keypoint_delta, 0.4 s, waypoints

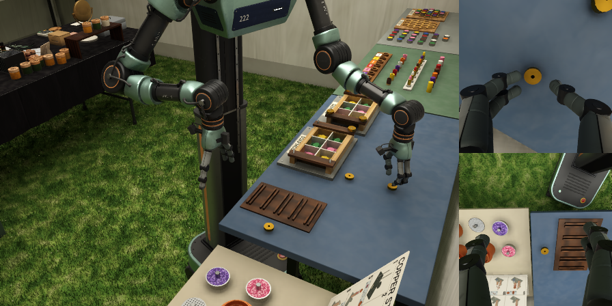R -64 690 968, 0 100 1, 48 -1 88, 126, tips 0 -75 146, 12 74 147, -12 74 147. L 513 831 1100, 0 100 1, -21 -1 98, 39, tips 0 28 145, 12 -28 147, -12 -28 146. Base. Camera 881, -2 55 84, 100 4 0

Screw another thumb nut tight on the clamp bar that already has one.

R499500501501499500501499500m500500500 L501502497498501494500500504t500500500i500500500m500500500
